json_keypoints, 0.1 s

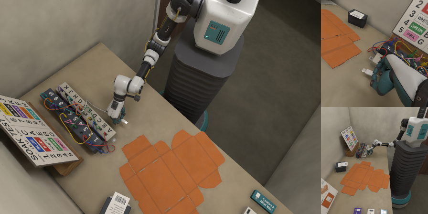R 464 -281 874, 5 23 -97, 98 -20 0, 0, tips 18 39 106, 19 53 108, 6 44 66, -10 42 59, -22 40 54. Base. Camera 821 -30 2041, -41 -7 -91, -39 91 11
{"arm": {"points": [457.4, -309.2, 990.6, 453.7, -279.3, 874.0, 473.3, -283.3, 874.1], "thumb": [17.6, 38.5, 106.0], "index": [18.9, 53.1, 107.8], "middle": [6.5, 43.8, 66.3], "ring": [-10.2, 41.8, 59.0], "little": [-21.7, 40.4, 53.6]}, "base": [0.0, 0.0, 0.000]}

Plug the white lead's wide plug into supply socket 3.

{"arm": {"points": [458.0, -308.7, 992.4, 454.2, -278.7, 875.9, 473.8, -282.7, 875.9], "thumb": [17.7, 41.2, 104.9], "index": [19.1, 51.0, 106.7], "middle": [6.4, 43.9, 66.6], "ring": [-10.4, 41.5, 58.6], "little": [-21.0, 40.6, 53.2]}, "base": [-0.1, 0.0, 0.000]}
